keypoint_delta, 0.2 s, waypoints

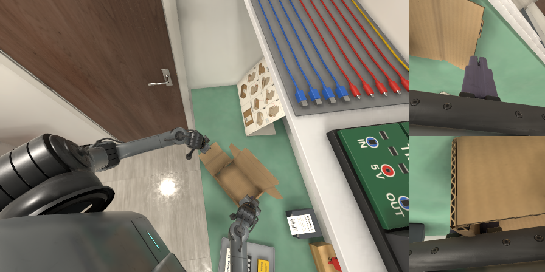R 256 947 27, 40 86 32, -63 0 78, 13. L 10 894 313, 26 95 20, -63 0 78, 1. Base. Camera 971, 0 92 39, 100 0 0

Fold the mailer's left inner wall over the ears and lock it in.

R498511498501498506507498499 L474537498523486524528487517
